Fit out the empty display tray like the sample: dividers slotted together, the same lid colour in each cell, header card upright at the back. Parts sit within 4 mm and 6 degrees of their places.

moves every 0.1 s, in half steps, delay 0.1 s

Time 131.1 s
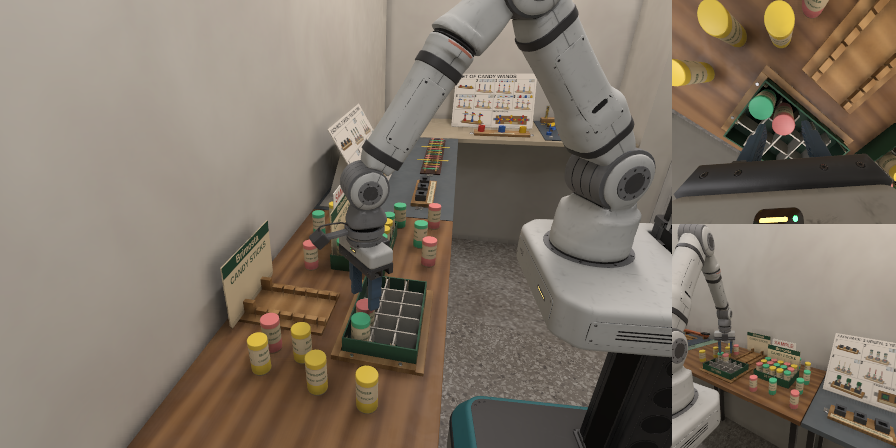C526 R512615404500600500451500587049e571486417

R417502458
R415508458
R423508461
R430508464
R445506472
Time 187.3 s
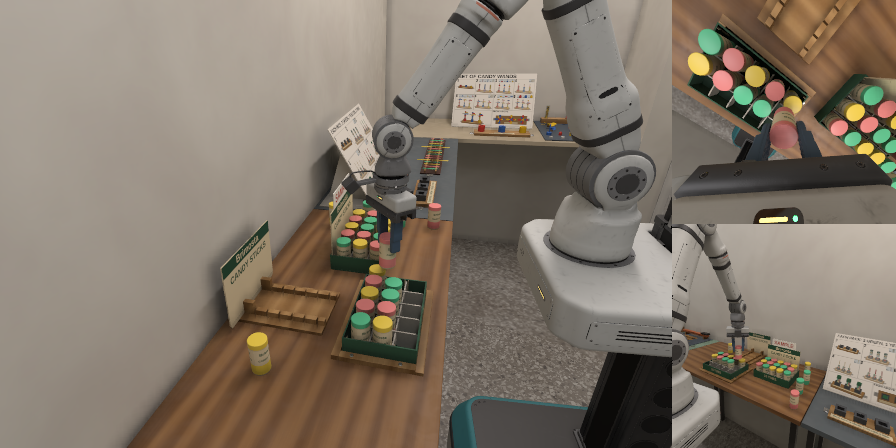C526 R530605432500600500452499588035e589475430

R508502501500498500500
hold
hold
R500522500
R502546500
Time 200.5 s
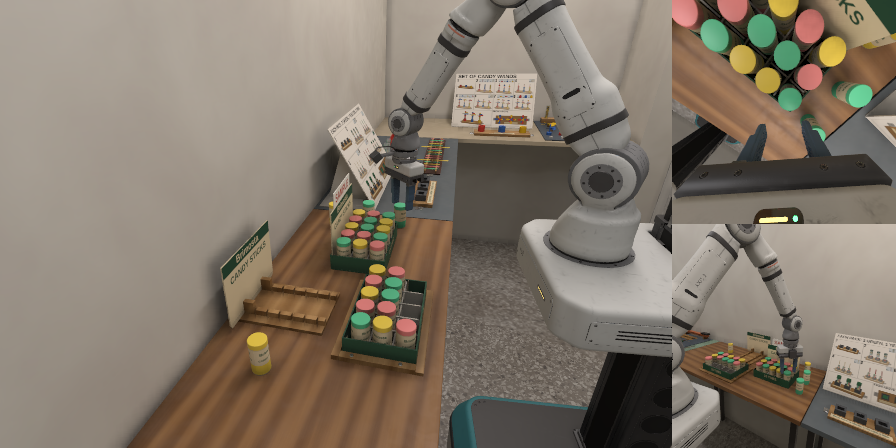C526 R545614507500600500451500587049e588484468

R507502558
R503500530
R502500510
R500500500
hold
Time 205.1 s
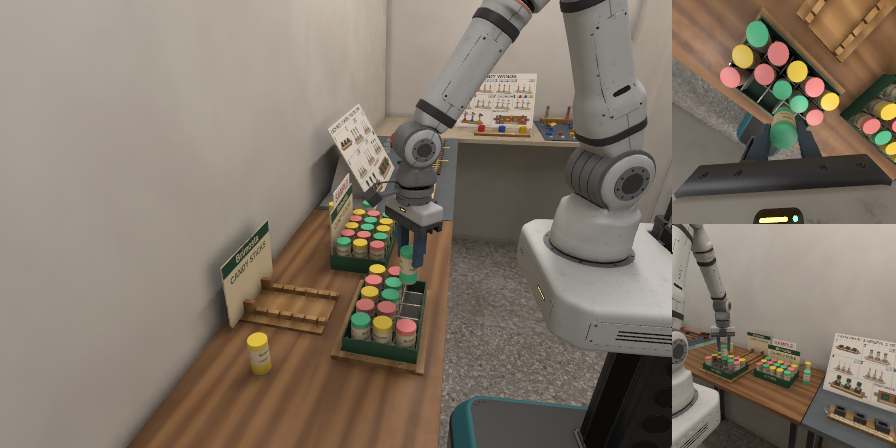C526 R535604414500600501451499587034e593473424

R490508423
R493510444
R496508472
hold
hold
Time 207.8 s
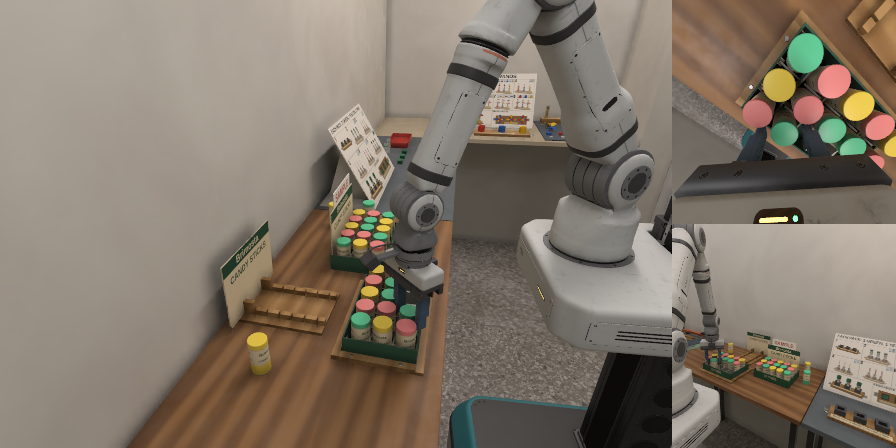C526 R533624398500600500451500587049e575484412

R485428496
R452452489
R416484482
R400504479
R400506479
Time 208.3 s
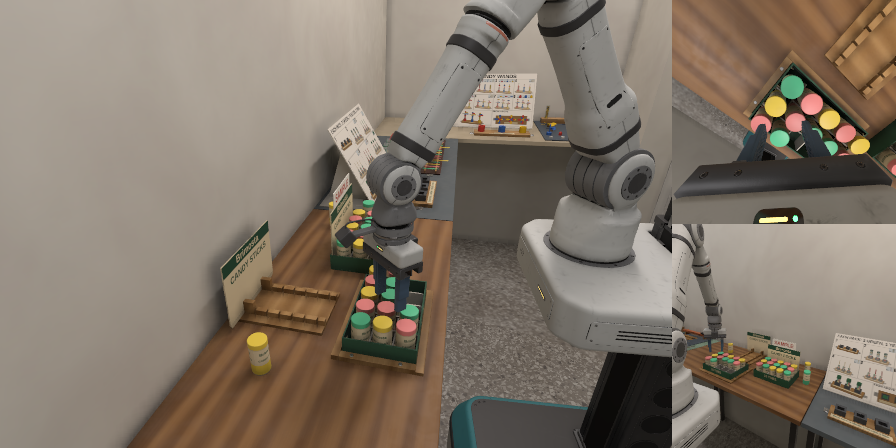C526 R520612396500600500451500587049e579482414

R404504478
R402506479
R400506479
R402506479
R402504479
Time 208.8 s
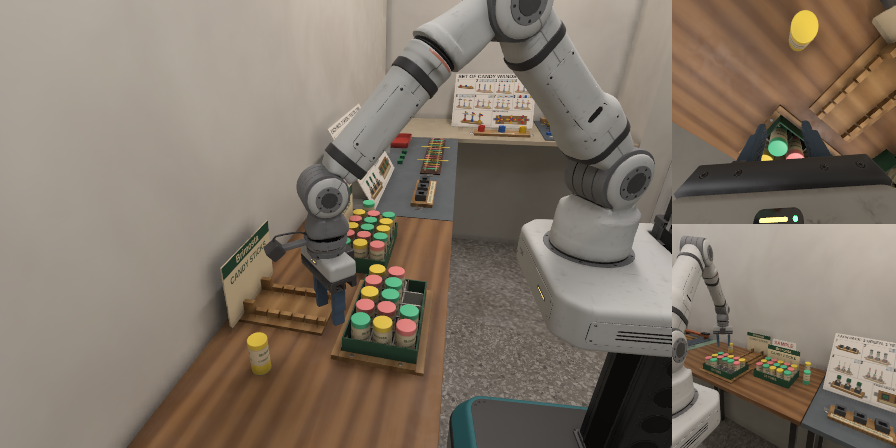C526 R491614390501600500451500587049e560497409

R402504479
R408504480
R416504480
R433504486
R454504491
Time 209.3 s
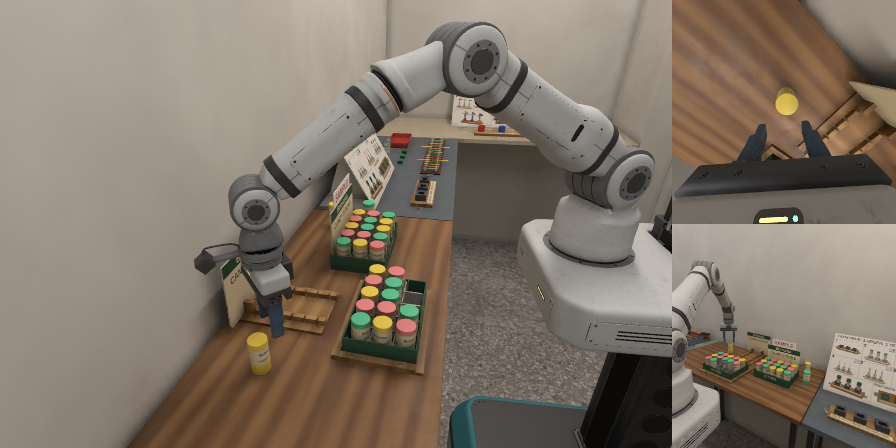C526 R469615385501600500451500587049e549512407

R477500493
R493498497
hold
hold
R500528500
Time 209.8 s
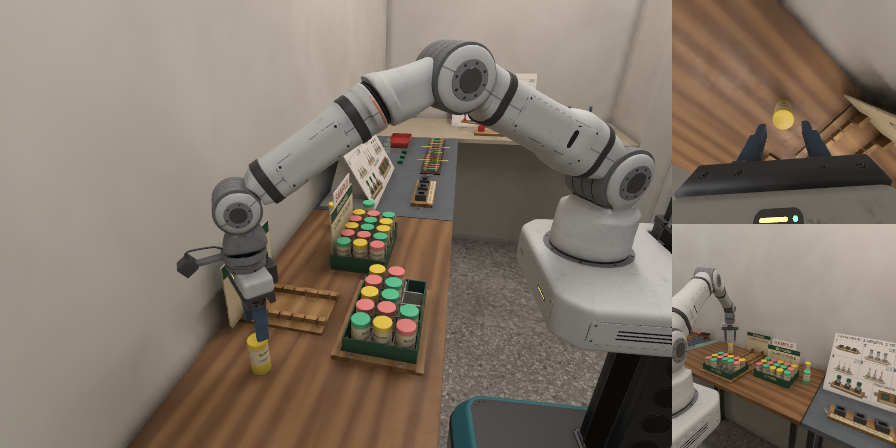C526 R464615384500600500451500587049e545518406

R500556498
R500556498
R500536498
R500518500
R500512500
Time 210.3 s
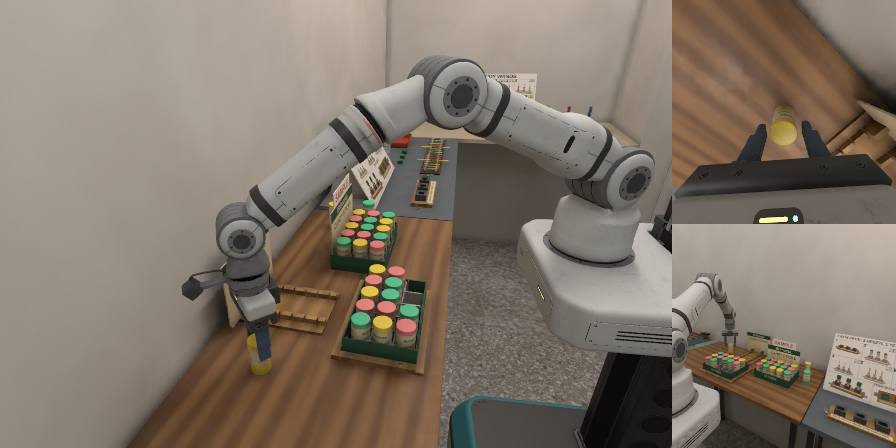C526 R464626384500600500451500587049e543523405

R500506500
hold
R502500500500502500480
R500500500
R500500500500500500500
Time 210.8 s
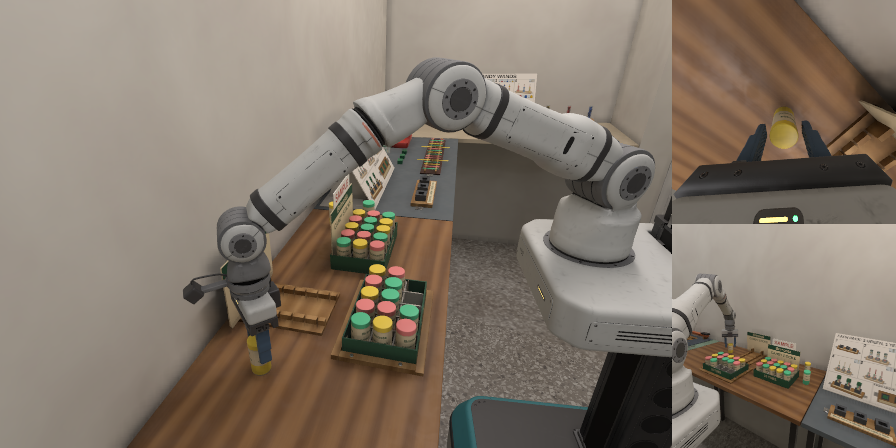C526 R464627384500600500451500587049e542524405

hold
hold
hold
R500496500
R502480502500500500494
R509460503
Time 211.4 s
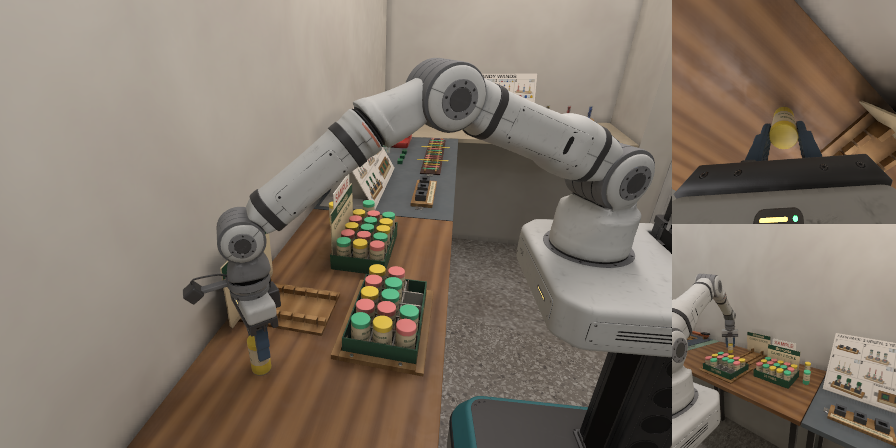C526 R464627384500600500451500587035e543523405

R526440510
R545428515
R560424521
R573432525
R585454529
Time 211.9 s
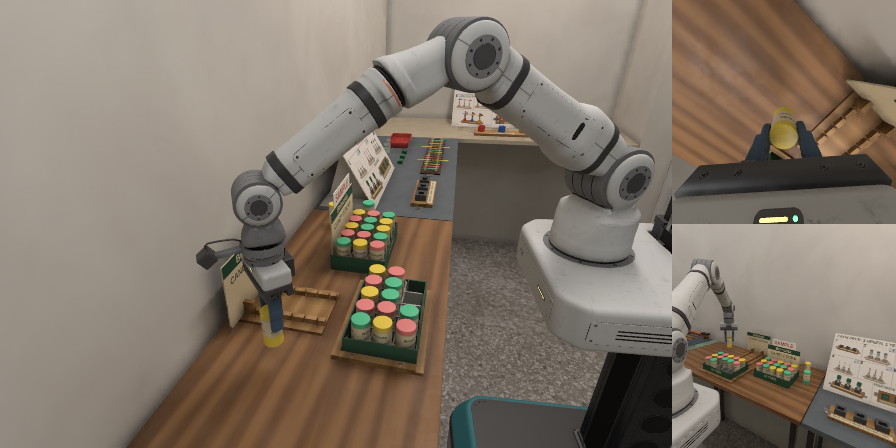C526 R473611387499600500451500587035e551508408

R596478534
R600490535
R601494537
R601496537
R599498535
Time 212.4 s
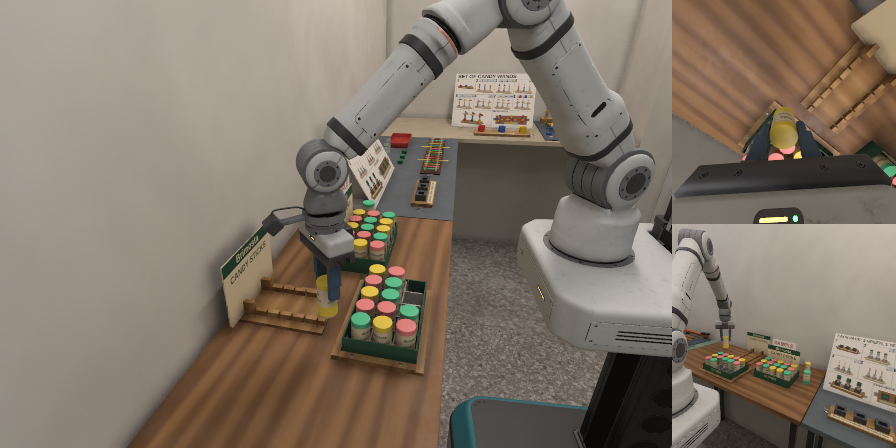C526 R498605395500600500451500587035e569489414

R599498535
R599498535
R596500534
R587502529
R568506524
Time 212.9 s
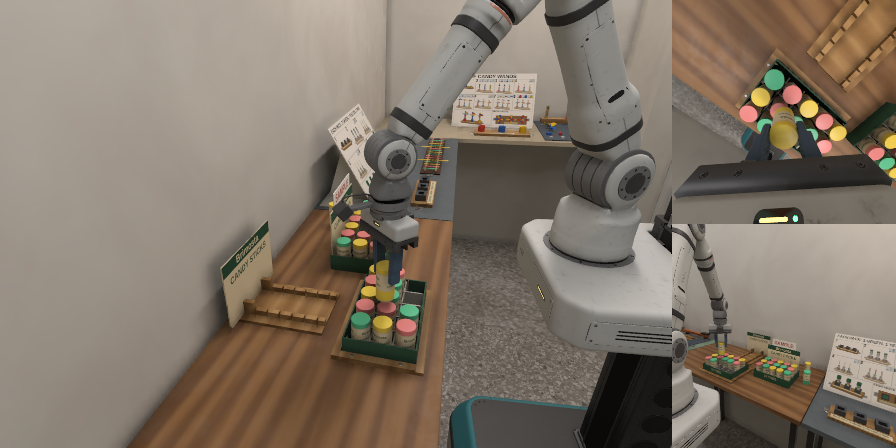C526 R525605405500600500451500587035e586477419

R547508517
R524506509
hold
hold
R500500500
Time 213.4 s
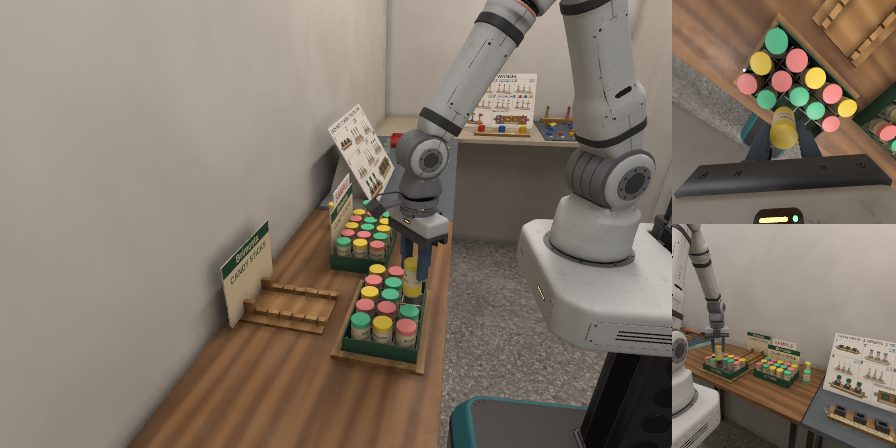C526 R536606409500600500451500587035e592474421

R500504500
R502522502
R502544502
R500554502
R500556500
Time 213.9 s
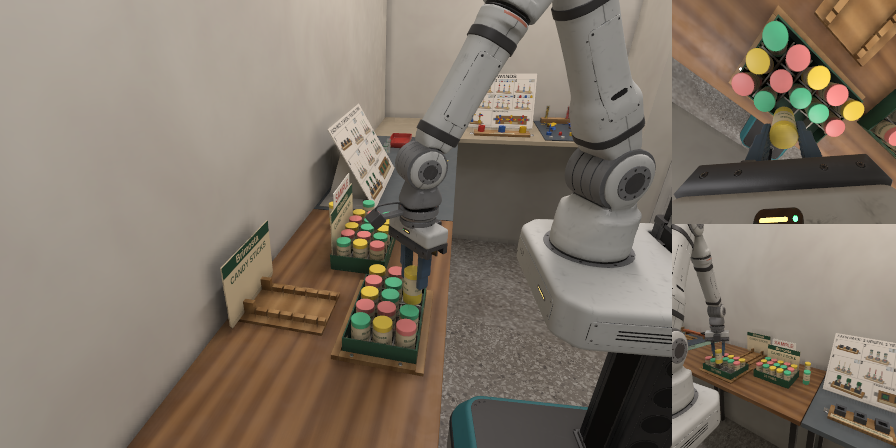C526 R536613409500600500451500587035e588476420

R502550500
R502544500
R500534500
R500524500
R500514500
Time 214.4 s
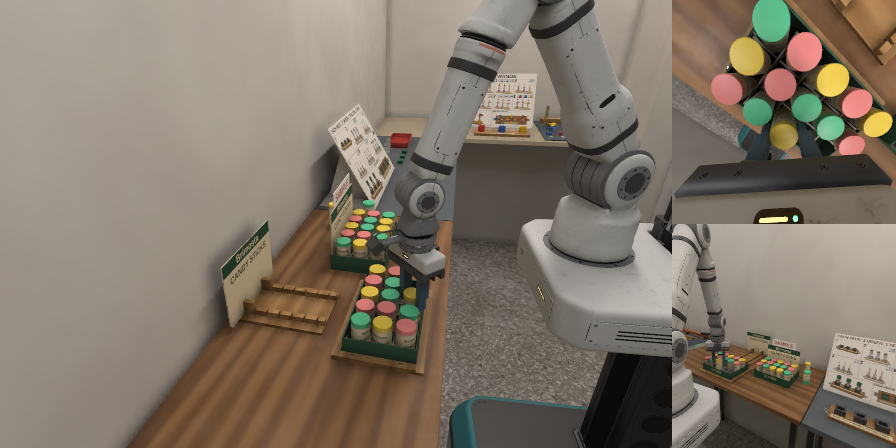C526 R536625409500600500451500587035e577482418

R500510500500500500515
hold
hold
hold
R500496500
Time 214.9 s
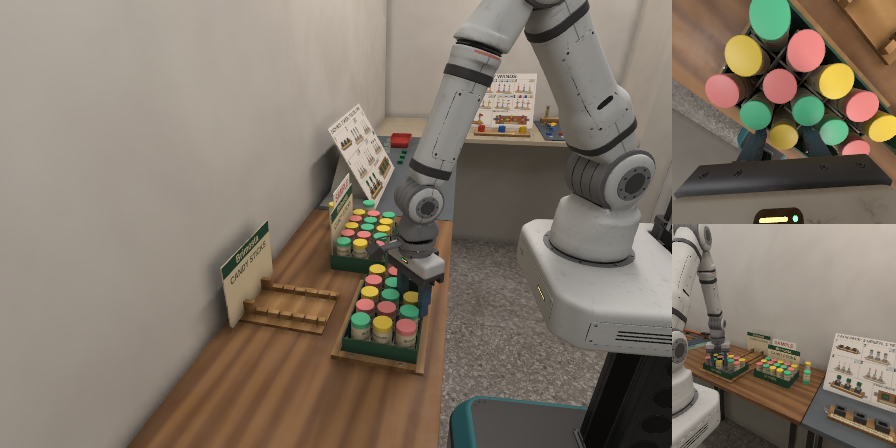C526 R536626409500600500451500587050e575484417

R500480500
R501458504
R496438517
R489428532
R479438560
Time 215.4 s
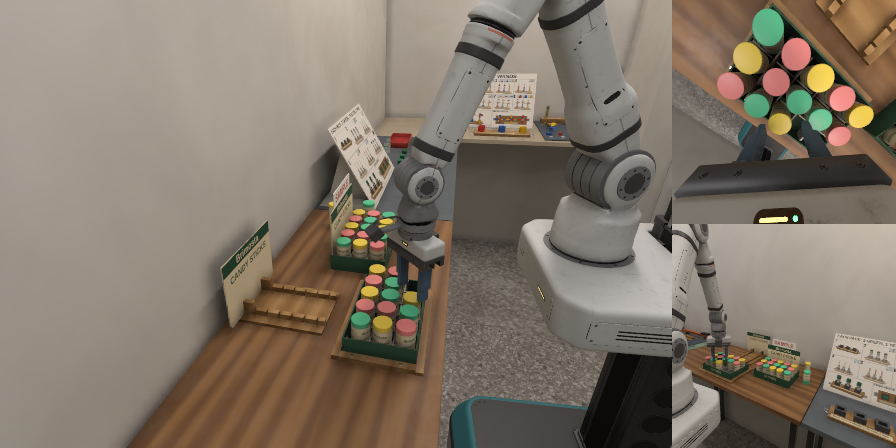C526 R535616411500600500451500587050e581479420

R472452583500500500500
R468462594
R468464596
R468464596
R468464598
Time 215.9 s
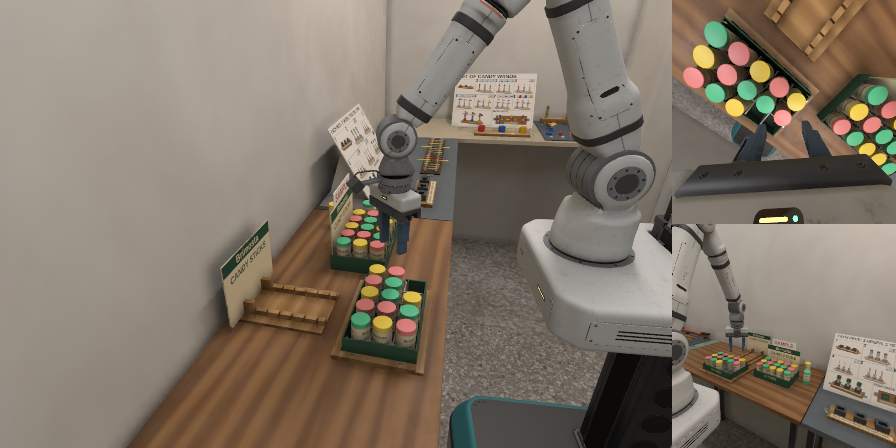C526 R528604434500600499451501587050e589475431

R468464598
R468464596
R468464596
R468466598
R468468598
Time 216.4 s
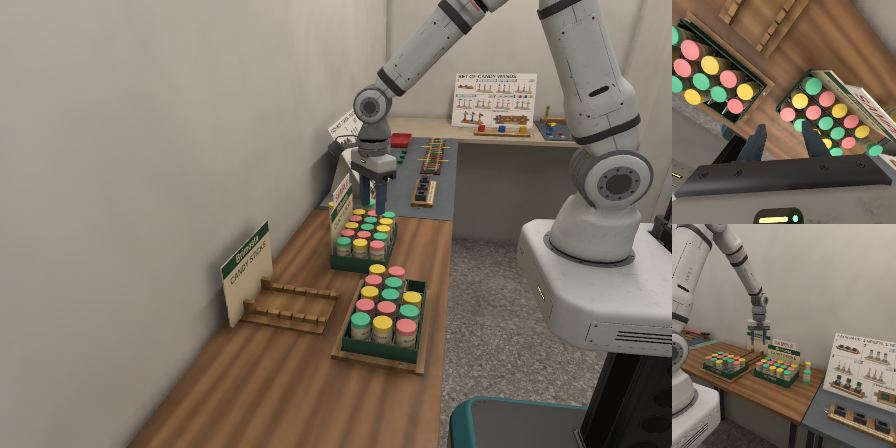C526 R520594461500600499451500587050e589476440

R466472598
R467478600
R467482600
R467488600
R467492602
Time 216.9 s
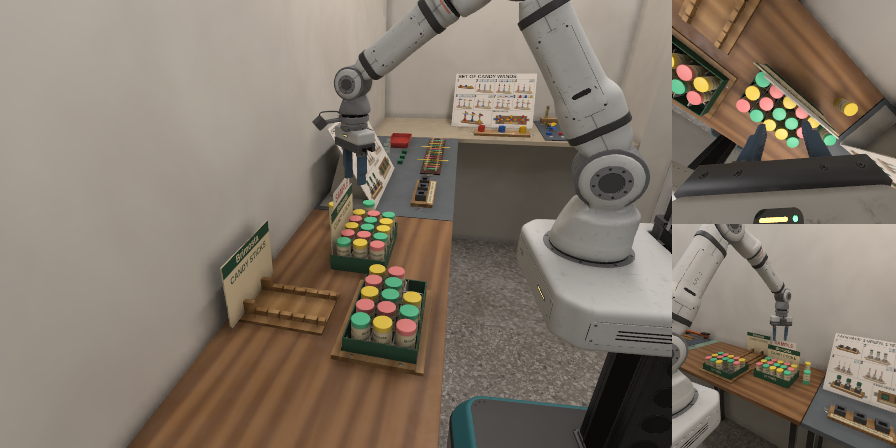C526 R510587491500600500451500587050e581482454

R465496602
R467498600
R468510596
R471526589
R478560566
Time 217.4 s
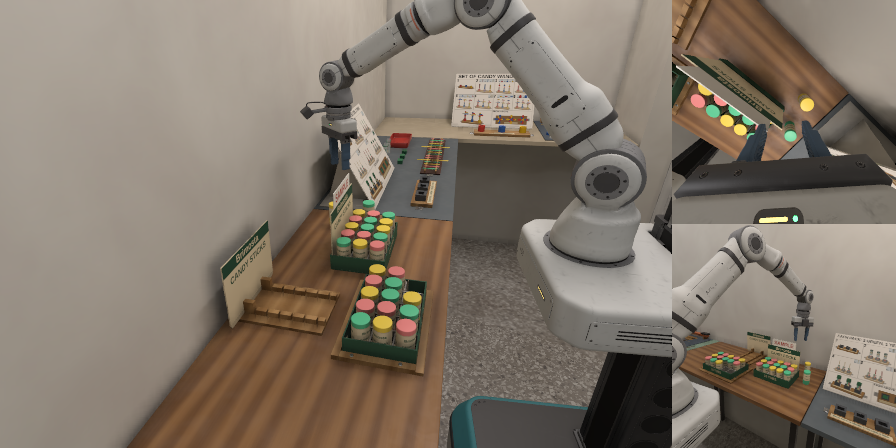C526 R502588515500600500451500587050e574492466

R486588543
R490596528
R491590524
R495572519
R498550512
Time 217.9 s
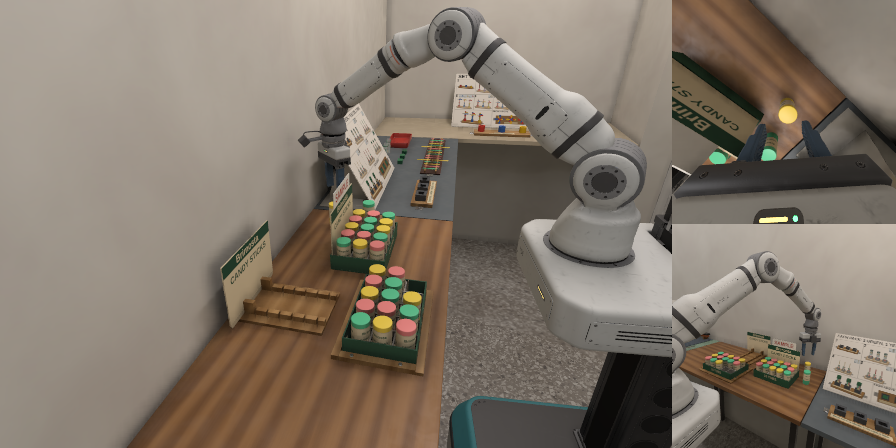C526 R499610526500600500451500587050e565506477

R499524506
R500508502
R500500500
hold
R500504500
R500528498
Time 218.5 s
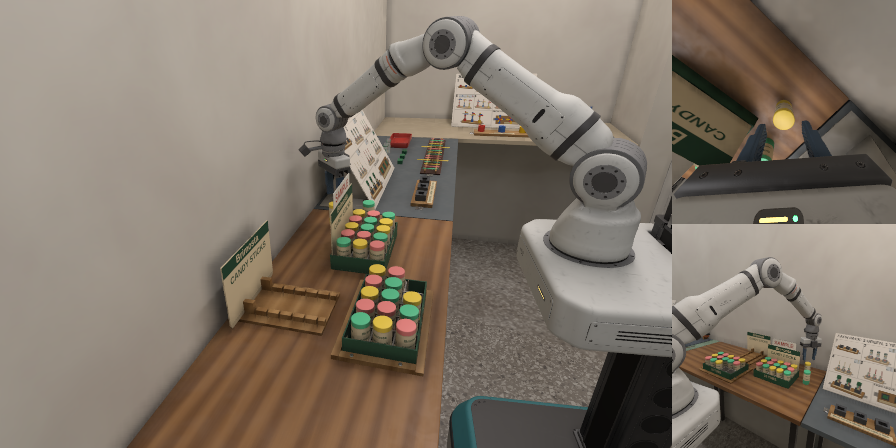C526 R498615527500600500451500587050e563510479

R500552498
R500552500
R500536500
R502520500
R500512500
